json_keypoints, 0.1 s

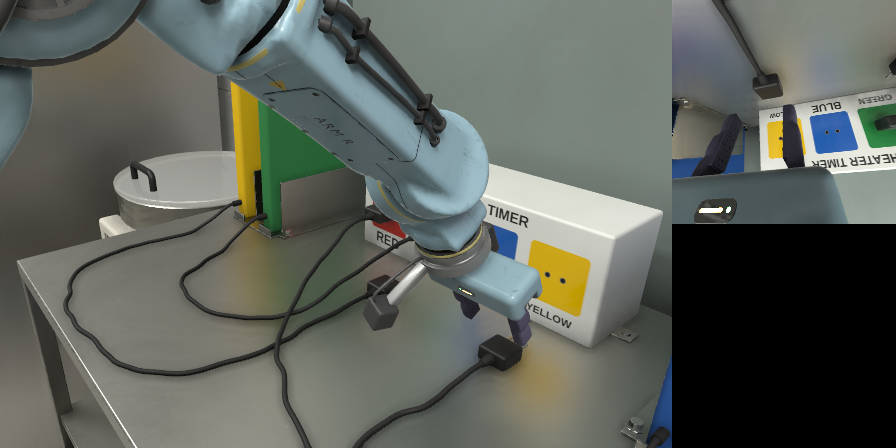R 655 -64 66, 48 0 -88, 0 100 0, 51. Camera 228 -356 371, 58 71 -39, 77 -63 1
{"arm": {"points": [597.7, -64.2, 171.1, 655.3, -99.4, 65.8, 655.0, -28.7, 65.7]}}

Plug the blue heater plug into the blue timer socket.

{"arm": {"points": [602.2, -63.9, 163.1, 659.8, -99.1, 57.8, 659.5, -28.5, 57.7]}}
